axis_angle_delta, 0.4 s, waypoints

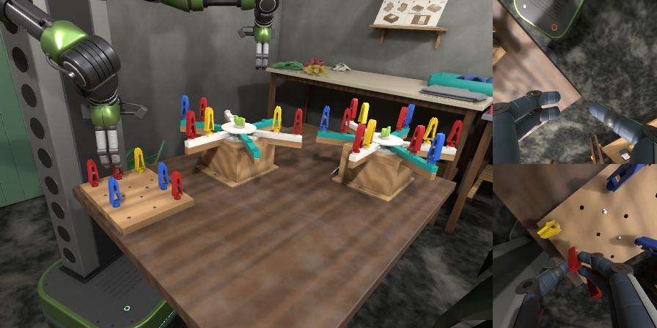R 215 -154 51, 0 0 -100, 68 -74 0, 7, tips 0 -12 146, 12 13 147, -12 11 147. L 303 441 206, 0 0 -100, -47 88 0, 37, tips 0 28 130, 12 -27 131, -12 -26 131. Base. Camera 770 -590 354, -40 82 -42, 89 46 5

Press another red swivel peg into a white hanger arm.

right position: 0.0 0.1 3.5; gripper: 0.1; thumb: 0.0 0.4 -0.1; index: 0.0 -0.3 -0.1; middle: 0.0 -0.4 -0.1
left position: 0.0 0.0 0.0; gripper: 3.8; thumb: 0.0 0.0 0.0; index: 0.0 0.0 0.0; middle: 0.0 0.0 0.0
base: 0.0 0.0 0.0
